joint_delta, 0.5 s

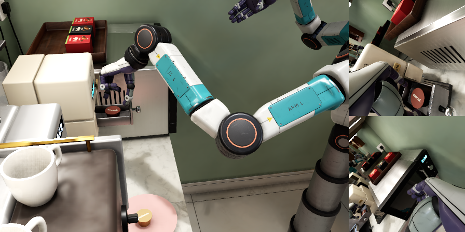R joints 54 40 -22 129 -106 81 -71, 449 -48 429, -2 94 -35, 93 -11 -36, 93, tips 15 -10 122, 21 103 119, 4 105 123, -13 105 119, -28 101 98. L joints 49 54 -18 90 39 -88 9, 578 485 278, 0 25 -97, -99 -14 -4, 29, tips 15 -14 122, 15 -81 123, 6 -35 84, -9 -31 77, -18 -31 67. Torso joints 532. Camera -17 1026 749, 48 -67 -56, -81 -59 1

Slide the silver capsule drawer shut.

L195569677808409578769501t500501500i500500500m500498503r500500500l500499503
